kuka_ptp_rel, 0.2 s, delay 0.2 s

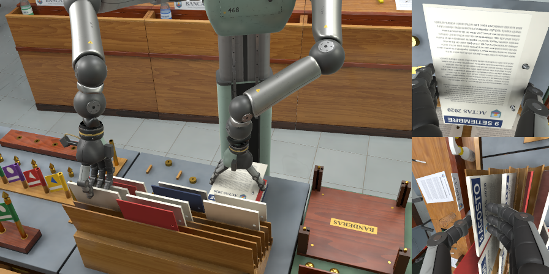R joints 108 49 -124 72 -61 4 -45, 678 -474 320, 28 -11 -95, -89 35 -31, 22, tips 0 -21 145, 23 19 146, 0 19 146, -23 19 147. L joints 70 -3 -103 68 -71 -12 49, 463 -84 97, -3 -3 -100, 37 93 -4, 126, tips 0 83 140, 23 -80 143, 0 -80 143, -23 -80 143. Torso joints 889. Base. Camera 1560 -166 1165, -78 -1 -62, 4 100 -6

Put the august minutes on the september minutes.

R: PTP_REL {A1 -0.05, A2 0.05, A3 -0.02, A4 -0.01, A5 0.07, A6 -0.01, A7 -0.04}
R: GRIP(16.6)
R: SET_thumb({thumb_x 0.0, thumb_y 3.4, thumb_z 0.0})
R: SET_index({index_x 0.0, index_y -3.1, index_z 0.0})
R: SET_middle({middle_x 0.0, middle_y -3.1, middle_z 0.0})
R: SET_ring({ring_x 0.0, ring_y -4.1, ring_z 0.0})
L: PTP_REL {A1 -0.81, A2 -0.41, A3 -0.57, A4 -1.30, A5 0.92, A6 -0.18, A7 -0.85}
L: SET_index({index_x 0.0, index_y -1.3, index_z -0.3})
L: SET_ring({ring_x 0.0, ring_y -1.0, ring_z -0.4})
